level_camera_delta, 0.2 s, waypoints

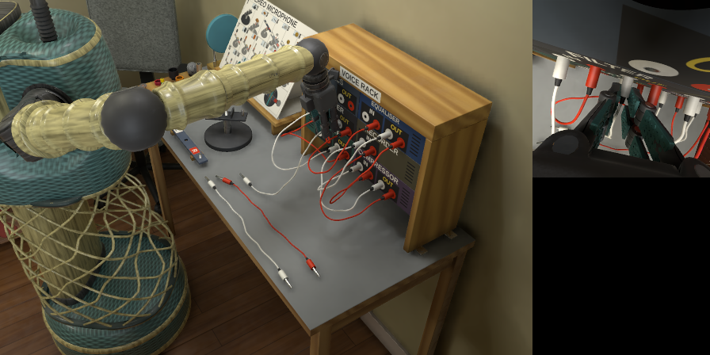R 141 807 1158, 23 96 14, 51 0 -86, 13. Camera 1827, -2 65 76, 100 3 0

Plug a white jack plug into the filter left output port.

R501499500500500500508
